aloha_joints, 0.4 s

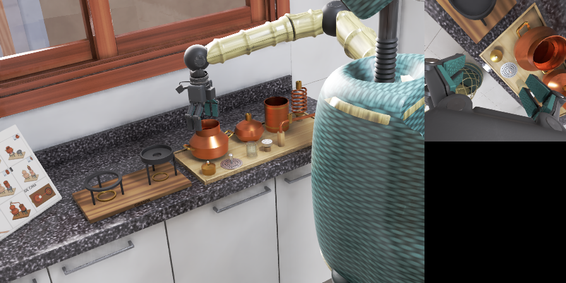R joints 106 41 73 101 101 81 44, 763 -153 1136, 0 1 -100, 24 -97 -1, 112. Torso joints 778. Base. Camera -417 1027 1896, 62 -64 -45, -74 -66 -9
[1.852, 0.710, 1.271, 1.754, 1.763, 1.418, 0.760, 1.00, 0.778, 0.000, 0.000, 0.000]

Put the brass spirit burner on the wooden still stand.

[1.817, 0.708, 1.267, 1.748, 1.738, 1.402, 0.759, 0.50, 0.778, 0.000, 0.000, 0.000]
